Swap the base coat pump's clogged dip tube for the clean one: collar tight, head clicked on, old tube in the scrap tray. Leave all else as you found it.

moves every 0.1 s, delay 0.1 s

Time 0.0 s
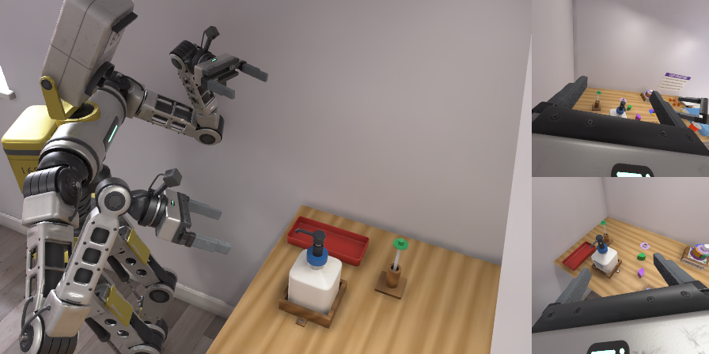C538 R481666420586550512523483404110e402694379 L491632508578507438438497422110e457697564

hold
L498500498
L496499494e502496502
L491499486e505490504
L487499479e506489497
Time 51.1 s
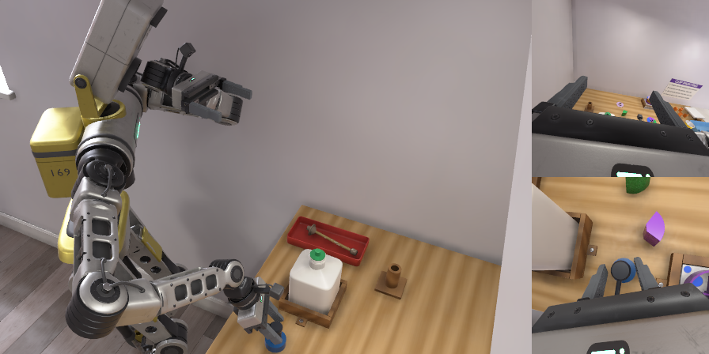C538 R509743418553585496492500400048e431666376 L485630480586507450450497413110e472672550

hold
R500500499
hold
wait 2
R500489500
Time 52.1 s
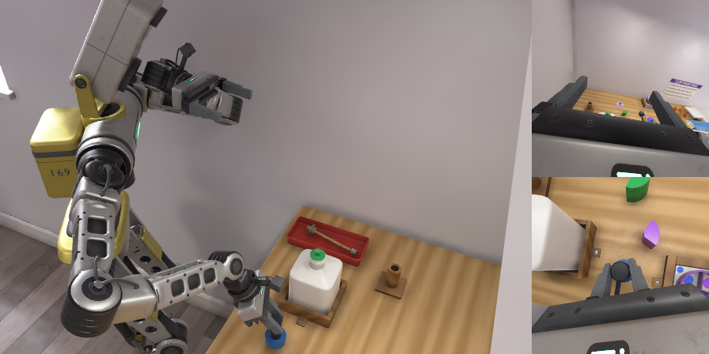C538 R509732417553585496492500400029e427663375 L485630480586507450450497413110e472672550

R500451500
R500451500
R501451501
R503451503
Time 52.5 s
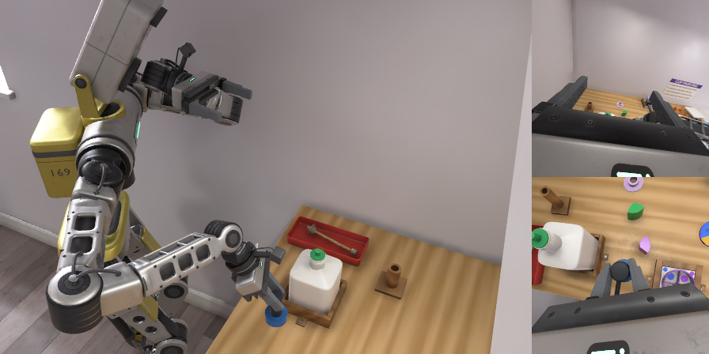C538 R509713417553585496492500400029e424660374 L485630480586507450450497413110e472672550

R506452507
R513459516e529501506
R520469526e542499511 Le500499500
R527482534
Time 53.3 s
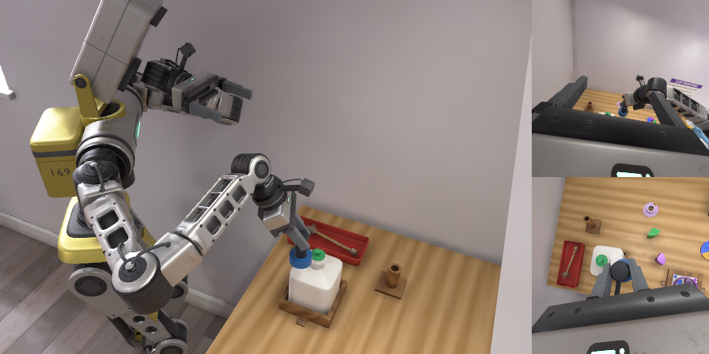C538 R525688439552585496492500400029e457661388 L485630480586507450450497413110e472672551

R523506530
R514512518
R505515506
R500510500
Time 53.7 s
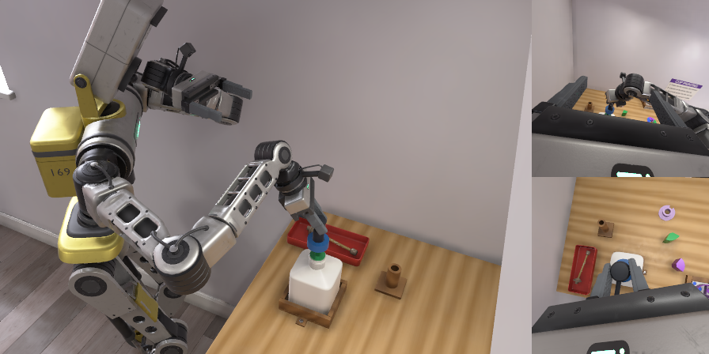C538 R533691450552585495492499400029e465662395 L485630480586507450450497413110e472672551

hold
R500500500
hold
R500501500
R500507501
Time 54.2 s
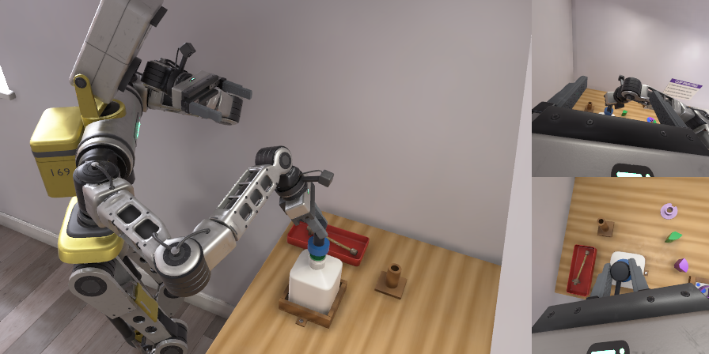C538 R534694450553585496492500400029e464663395 L485630480586507450450497413110e472672551

R501514501
R501515500
R500512500
R499507500
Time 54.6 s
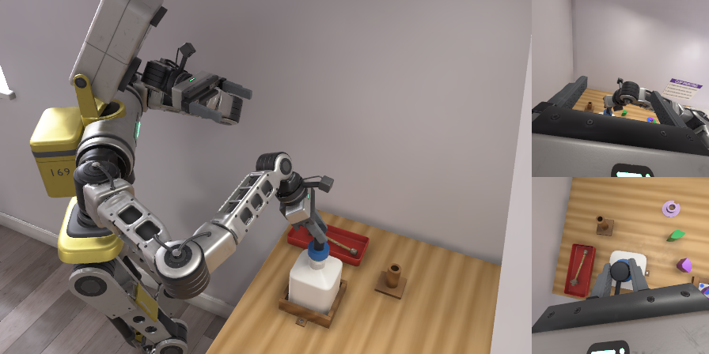C538 R534699450553585496492500400029e464665394 L485630480586507450450497413110e472672551

hold
hold
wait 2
R500503500
R500506500500500500529
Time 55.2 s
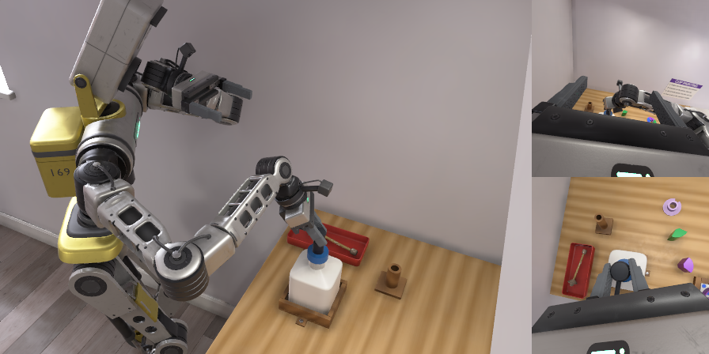C538 R534700450553585496492500400029e464665394 L485630480586507450450497413110e472672551

R500505500
R500502500
hold
hold
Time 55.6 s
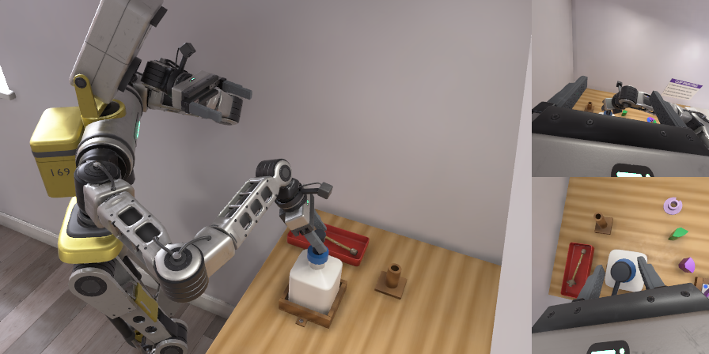C538 R534702450553585496492500400058e464666394 L485630480586507450450497413110e472672551

R500502500500497503500
R500505501499494506500
R499507501498491509500
R498509500498489511503
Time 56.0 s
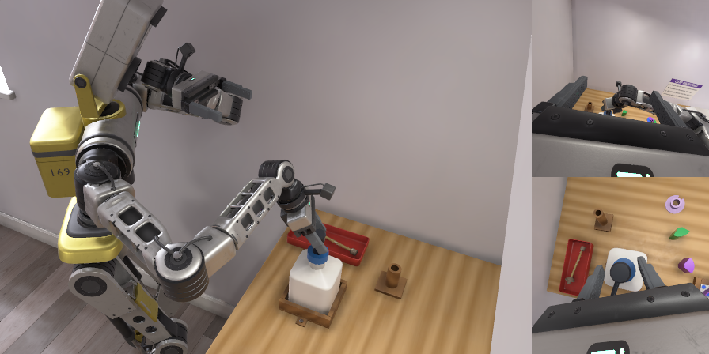C538 R534703451548588498498498400058e465666395 L485630480586507450450497413110e472672551

R499510500498488512500
R499510500498488512500
R498509500498488512500
R498509500497488513500
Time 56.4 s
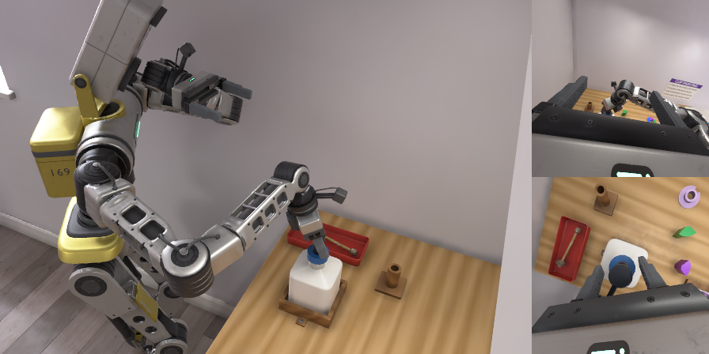C538 R533707450533594502515496401061e467666397 L485630480586507450450497413110e472672551

R498509500497488513500
R498510500498488512500
R498511499498488512500
R498511499498489511500
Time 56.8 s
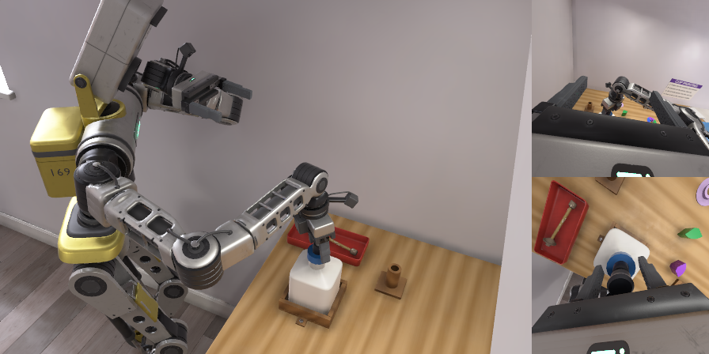C538 R532712450512599502536498407061e472666403 L485630480586507450450497413110e472672551

R498508500498492508500
R498506500499495505500
R499503500499497503500
R500501499499499501481
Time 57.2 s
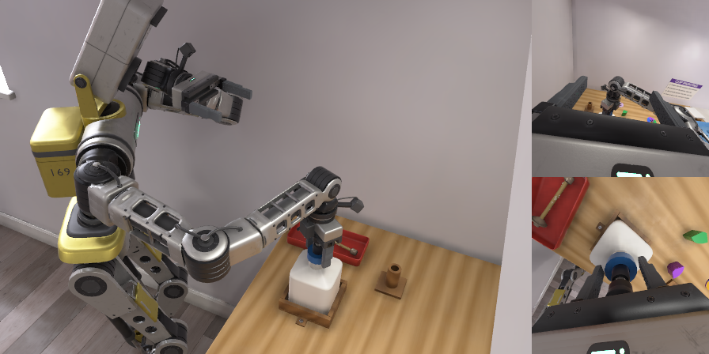C538 R531715450500600501546500411061e474667407 L485630480586507450450497413110e472672551

R500500500500501500500
R500500500500502499500
R500500500500502500500
hold
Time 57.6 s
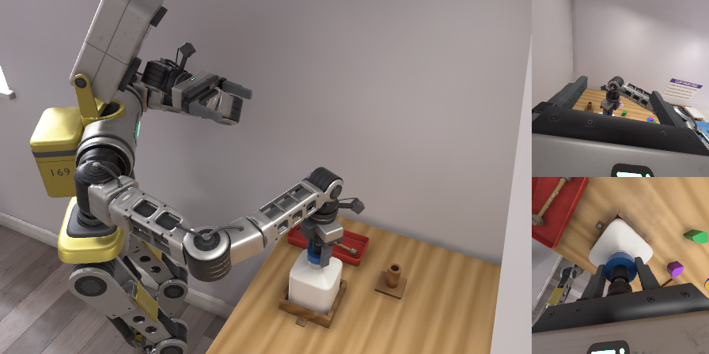C538 R531715450500600500545500411050e474667407 L485630480586507450450497413110e472672551

hold
hold
hold
R500500500500516500500e499498499
R500500500500533500500
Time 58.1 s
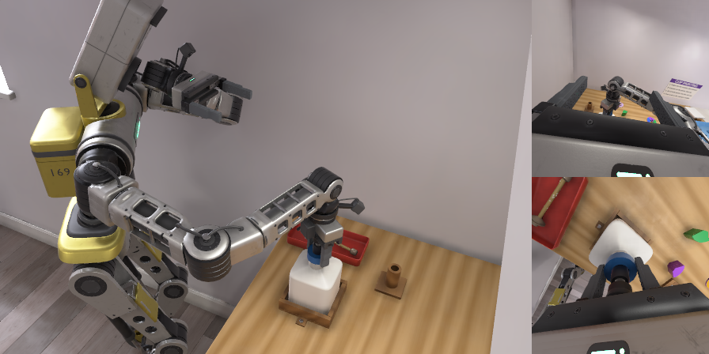C538 R531715450500600500542500409050e474667407 L485630480586507450450497413110e472672551

R500500500500544500500
R500500500500550500500
R500500500500553500500
R500500500500554500500
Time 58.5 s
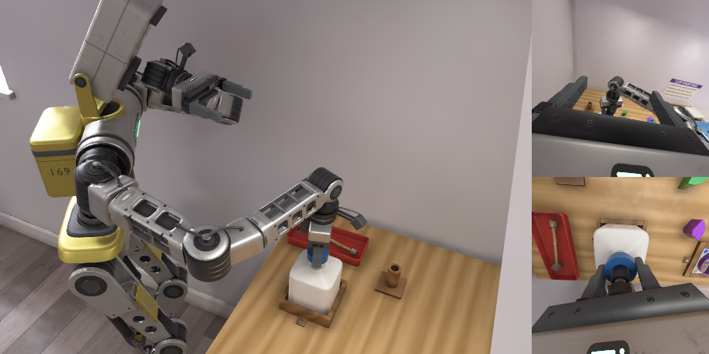C538 R531715450500600500474500403050e474667407 L485630480586507450450497413110e472672551

R500500500500555500500
R500500500500553500500
R500500500500547500500e501497500
R500500500500536500510
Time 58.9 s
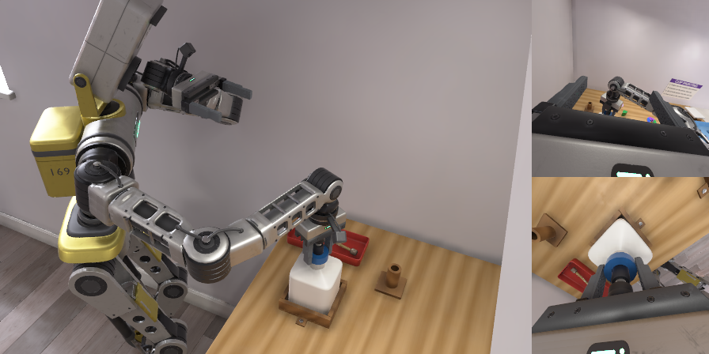C538 R531715450500600500409500458050e474667407 L485630480586507450450497413110e472672551

R500499500500507500509
R500499500499476500500
R500500500500457500500
R500501500500449500500
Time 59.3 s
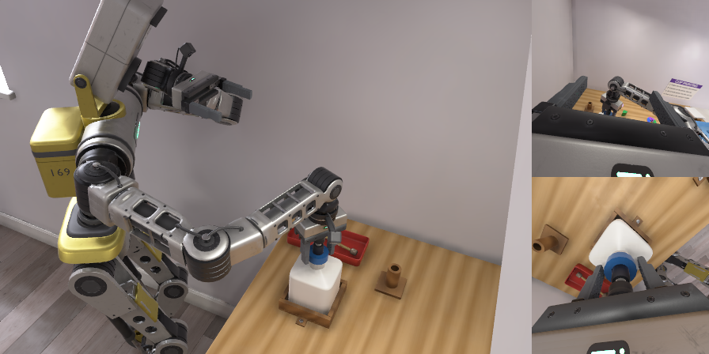C538 R531715450500600500415500447059e474667407 L485630480586507450450497413110e472672551

R500500500500446500500
R500500500500445500500
R500500500500445500500
R500500500500446500500
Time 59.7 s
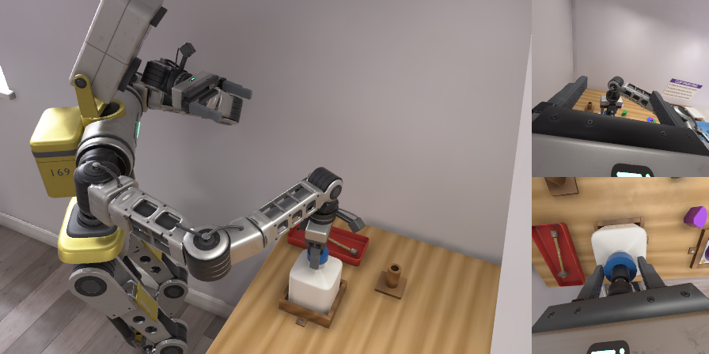C538 R531715450500600500491500400059e474667407 L485630480586507450450497413110e472672551

R500500500500452500500
R500500500500464500483
R500500500500494500500
R500500500500524500500
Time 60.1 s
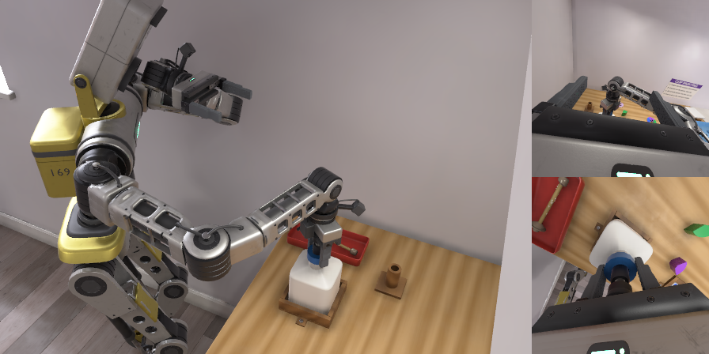C538 R531715450500600500540500408050e474666407 L485630480586507450450497413110e472672551

R500500500500543500500
R500500500500551500500
R500500500500554500500
R500500500500555500500
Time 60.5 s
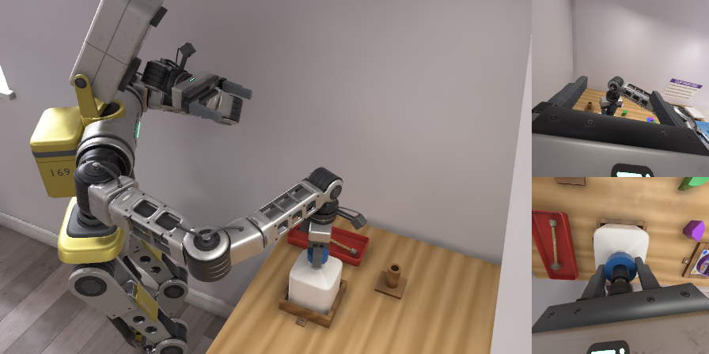C538 R531715450500600500475500403050e474667407 L485630480586507450450497413110e472672551

R500500500500555500500
R500499500500554500500
R500499500500548500500e499499499
R500499500500536500510
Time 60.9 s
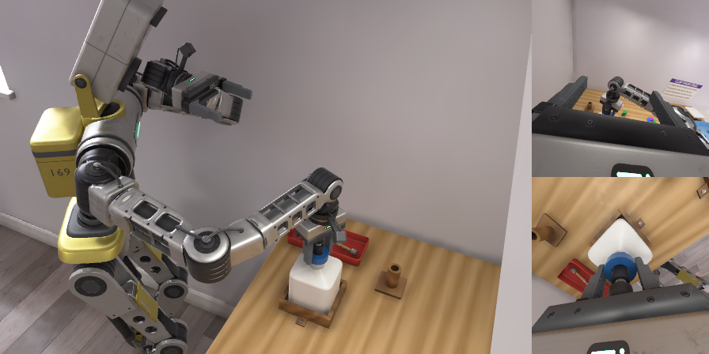C538 R531716450500600500409500458050e474668407 L485630480586507450450497413110e472672551

R500499500500506500509
R500500500500476500500
R500501500500457500500
R500500500500449500500
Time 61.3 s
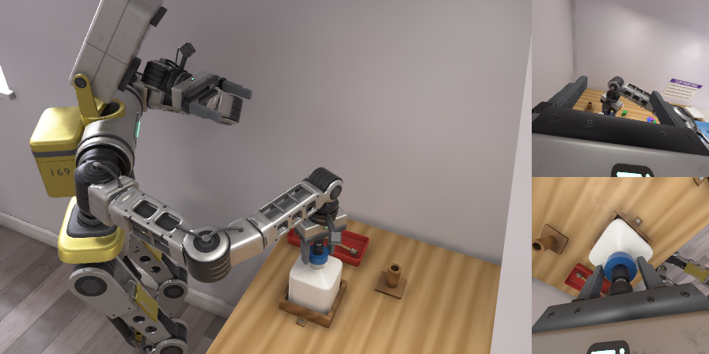C538 R531715450500600500415500447059e474668407 L485630480586507450450497413110e472672551

R500499500500446500500
R500500500500445500500
R500500500500445500500
R500500500500446500500
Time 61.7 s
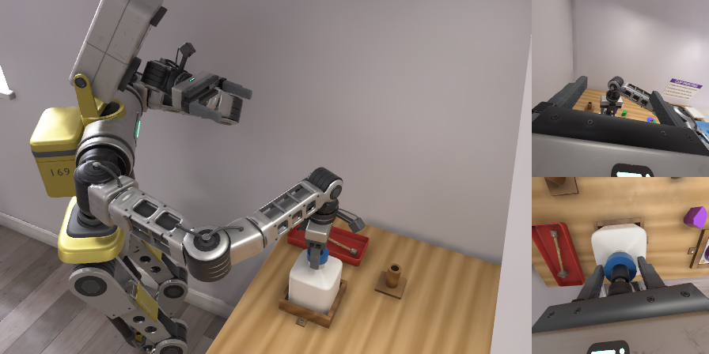C538 R531715450500600500491500400059e474667407 L485630480586507450450497413110e472672551

R500500500500452500500
R500500500500464500483
R500500500500494500500
R500500500500524500500
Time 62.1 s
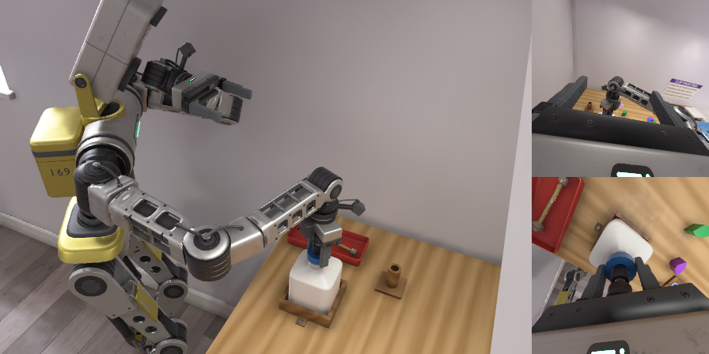C538 R531715450500600500536500407050e474667407 L485630480586507450450497413110e472672551

R500500500500543500500
R500500500500552500500e499499499
R500500500500554499500
R500500500500554499500
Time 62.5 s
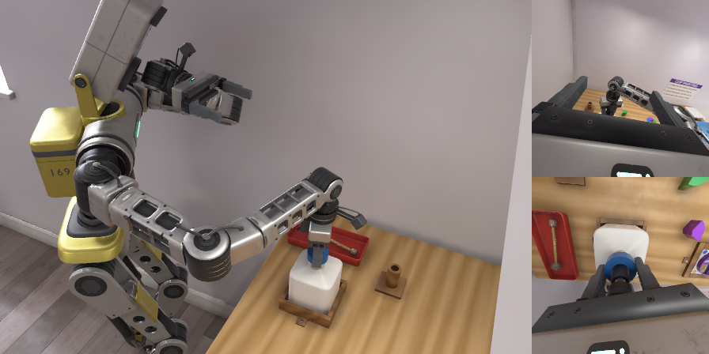C538 R531715450500600500475500403050e474667407 L485630480586507450450497413110e472672551

R500500500500555500500
R500500500500554500500
R500500500500548500500
R500500500500536500510
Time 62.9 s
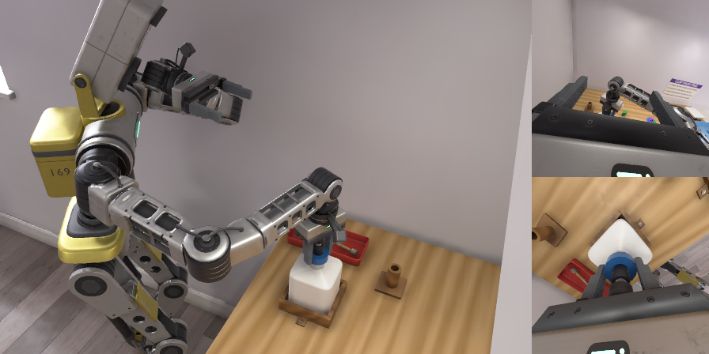C538 R531715450500600500413500451050e474668407 L485630480586507450450497413110e472672551

R500499500500507500509
R500499500500476500500
R500500500500457500500
R500501500500449500500
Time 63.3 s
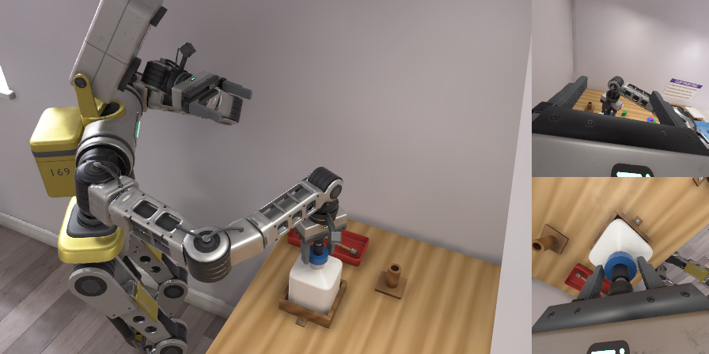C538 R531715450500600500421500439059e474668407 L485630480586507450450497413110e472672551

R500500500500446500500
R500500500500445500500
R500500500500445500500
R500500500501446500500
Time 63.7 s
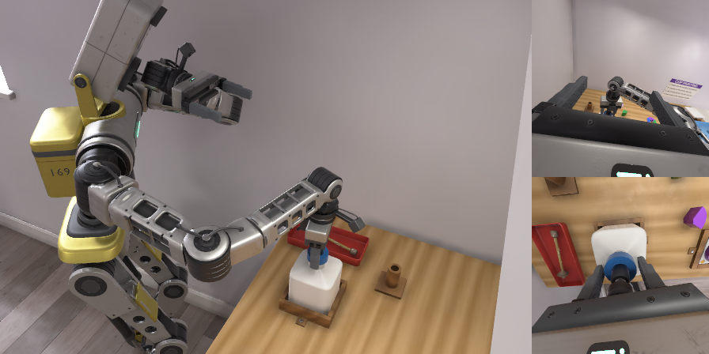C538 R531715450500600500481500402059e474667407 L485630480586507450450497413110e472672551

R500500500501452500500
R500500500500464500483
R500500500500494500500e501495500
R500500500500524500500
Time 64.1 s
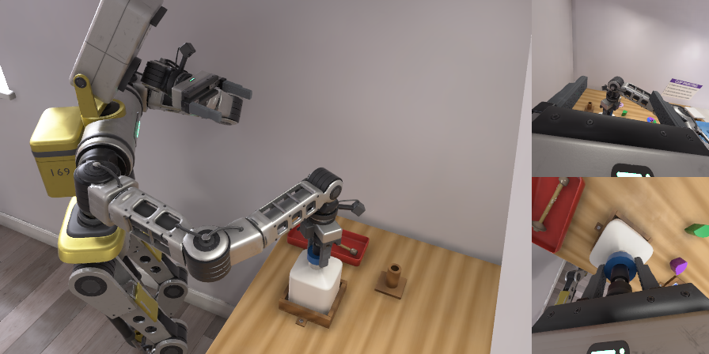C538 R531715450500600500540500408049e474667407 L485630480586507450450497413110e472672551

R500500500500543500500
R500500500500551500500
R500500500500554500504
R500499500500555500500
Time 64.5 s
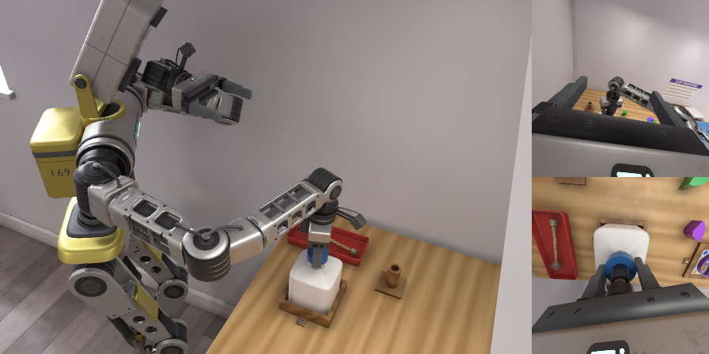C538 R531716450500600500476500403049e474666406 L485630480586507450450497413110e472672550

R500499500500555500500
R500499500500554500500
R500499500500548500500
R500499500500536500510
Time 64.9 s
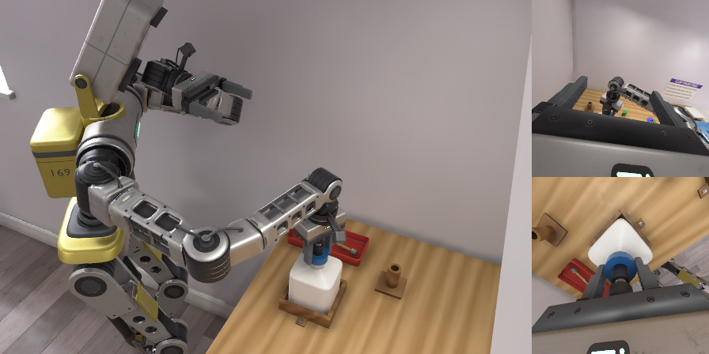C538 R531716450500600500409500458049e474668407 L485630480586507450450497413110e472672550

R500499500500506500500
R500500500500476500500
R500500500500458500500
R500500500500449500500
